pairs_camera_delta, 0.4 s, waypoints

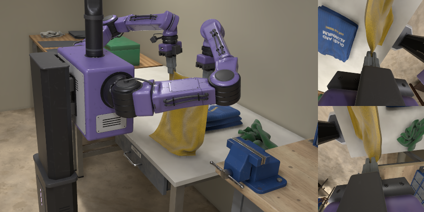R 189 -81 1400, -5 93 37, 85 -16 51, 4. L 56 -155 1561, 7 93 36, -74 29 -60, 4. Base. Camera 1546, 5 -93 -37

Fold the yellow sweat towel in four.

R: position x=-14 y=-60 z=-30 rotation rx=-0.1 ry=+2.7 rz=+1.2 grip=+2 | L: position x=-3 y=-72 z=+0 rotation rx=+0.5 ry=+7.8 rz=+8.5 grip=-4 | base forward=+0 left=+0 turn_left=+0.0
